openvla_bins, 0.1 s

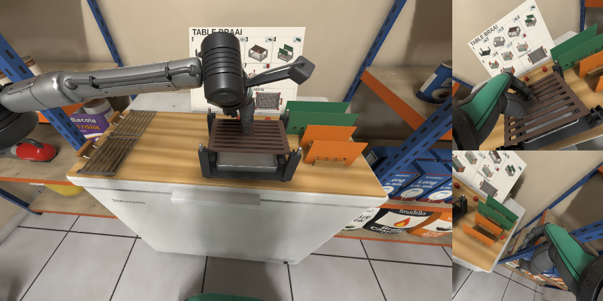R 413 -100 274, 2 69 72, 9 -72 69, 36, tips 15 21 124, 24 72 125, 6 73 125, -10 41 66, -21 39 60. L 52 -61 424, 19 62 76, -5 78 -63, 0, tips 15 -38 123, 24 -54 125, 6 -54 125, -10 -43 56, -22 -41 51. Base. Head 5 36. Camera 400, -2 -69 -72

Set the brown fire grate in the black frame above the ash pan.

128 128 128 128 128 128 96 128 128 128 128 128 128 128 128 128 128 128 128 128 128 128 128 134 133 128 128 128 0 128 128 128 128 128 128 128 128 128 128 128 128 128 128 128 128 128 128 128 128
